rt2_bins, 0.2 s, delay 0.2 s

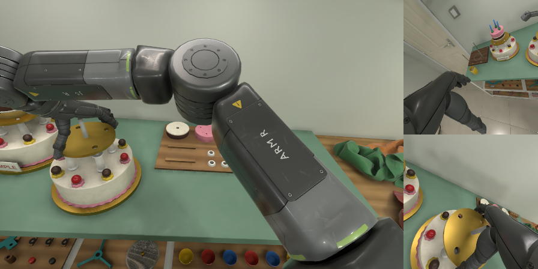R 613 -52 150, 0 0 -100, 57 -82 0, 96, tips 15 -26 115, 21 121 114, 4 121 117, -12 117 116, -28 111 98. L 462 373 355, 0 0 -100, -100 0 0, 96, tips 15 12 123, 21 -106 124, 4 -106 125, -13 -107 122, -28 -104 102. Base. Head -35 30. Camera 141 -49 476, 63 -50 -59, -57 -82 8

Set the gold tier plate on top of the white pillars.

0 128 127 128 128 128 128 0 128 128 128 128 128 128 128 128 128 128 128 128 128 128 128 128 128 128 128 128 128 0 128 128 128 128 128 128 128 128 128 128 128 128 128 128 128 128 128 128 128 128
